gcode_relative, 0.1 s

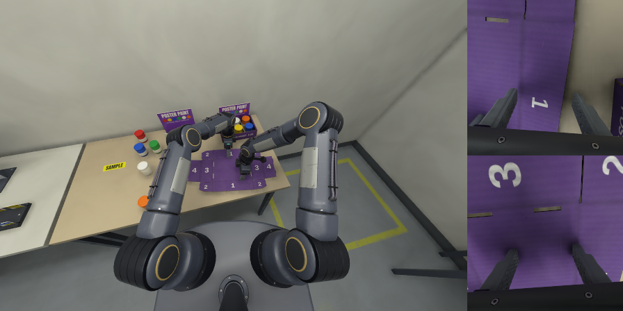R 464 -55 16, -1 14 -99, -100 -4 0, 71. L 607 16 29, -14 0 -99, 99 4 -14, 73. Base. Head -1 55. Camera 43 -2 786, 57 -1 -82, -2 -100 0

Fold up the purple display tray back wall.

T1 G91 G1 X0.0 Y0.0 Z0.0 A0.0 B0.0 C0.0 S65.5
